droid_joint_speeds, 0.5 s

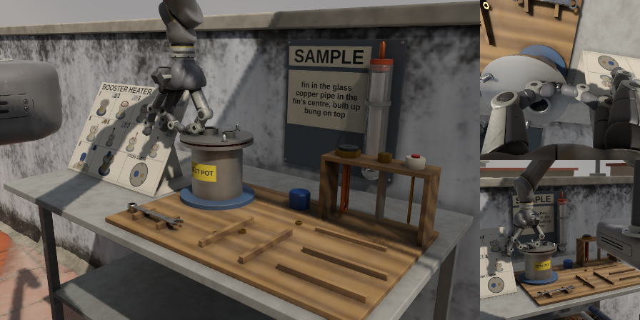R joints -17 47 15 91 -29 52 -77, 592 285 178, 0 0 -100, -21 98 0, 7, tips 0 -19 158, 30 101 174, 0 12 160, -30 100 173. Torso joints 906. Base. Camera -30 -565 385, 67 70 -26, 72 -69 0

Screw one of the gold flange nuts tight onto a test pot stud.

[0.00, 0.00, 0.00, 0.00, 0.00, 0.00, 0.00, 0.86, 0.000, -0.008, 0.000, 0.000, 0.033, -0.021, 0.000, 0.016, 0.000, 0.000, 0.034, -0.021, 0.000, 0.000, 0.000, 0.000]
